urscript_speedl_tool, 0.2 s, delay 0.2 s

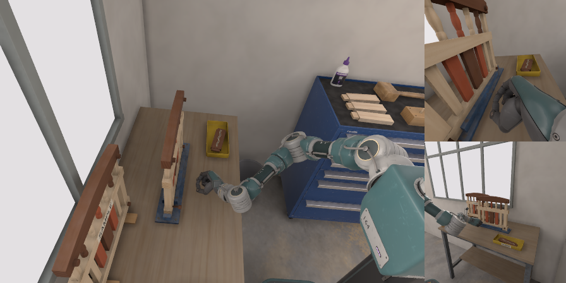R 16 880 643, -74 66 11, 4 -12 99, 0, tips 17 40 104, 20 51 106, 7 44 66, -10 42 59, -22 41 54. Base. Camera 951, 6 70 71, 100 -9 0

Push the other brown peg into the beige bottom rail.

speedl(in_tool([0.022, -0.115, 0.055, -0.14, 0.01, -0.15]), a=5)
rq_move(255)
set_thumb([-0.010, -0.043, 0.032])
set_index([-0.009, 0.039, 0.030])
set_middle([0.000, 0.000, -0.005])
set_ring([0.000, 0.003, -0.006])
set_little([0.000, 0.000, 0.000])
set_base([0.000, 0.000, 0.00])
